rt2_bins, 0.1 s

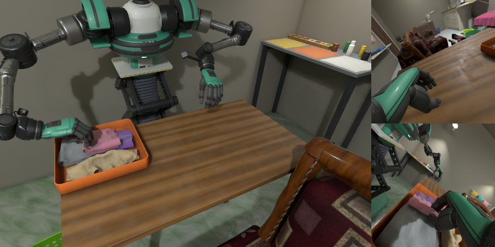R 443 -362 53, 1 47 -88, 1 88 47, 2, tips 16 42 122, 20 58 125, 4 59 125, -13 55 122, -28 58 109. L 456 108 91, 13 -26 -96, -99 0 -14, 30, tips 14 -24 124, 21 -69 125, 4 -70 126, -13 -70 122, -27 -71 109. Base. Camera 1140 -333 541, -73 38 -56, 46 89 1

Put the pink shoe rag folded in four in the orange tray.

0 127 121 127 127 128 128 255 128 128 128 128 128 128 128 128 128 128 128 128 128 128 128 128 128 128 128 128 128 175 128 128 128 128 128 128 128 128 128 128 128 128 128 128 128 128 128 128
